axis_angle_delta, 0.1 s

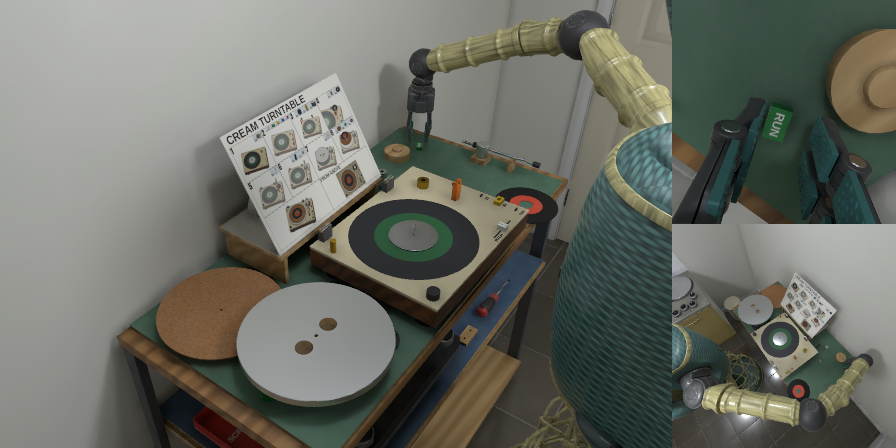R 871 -625 70, 0 0 -100, 88 48 0, 36. Base. Camera -1 925 1042, 49 -63 -60, -79 -61 -1

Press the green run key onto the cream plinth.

position: 0.0 0.0 -0.1; rotation: 0.22 -0.74 -0.63 0.1
base: 0.0 0.0 0.0
